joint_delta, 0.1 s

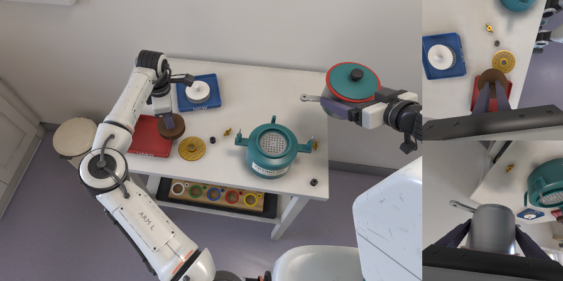R joints 129 33 -126 115 -126 35 -99, 585 -50 233, 73 38 -57, -46 89 1, 114. L joints 106 54 -111 65 -78 87 -66, 543 452 106, 0 0 -100, -97 -26 0, 17. Torso joints 354. Base. Camera 49 233 890, 48 9 -87, 10 -99 -5

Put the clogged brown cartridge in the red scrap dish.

R501502501502498502502490 L467525501447492479425483 B500500500
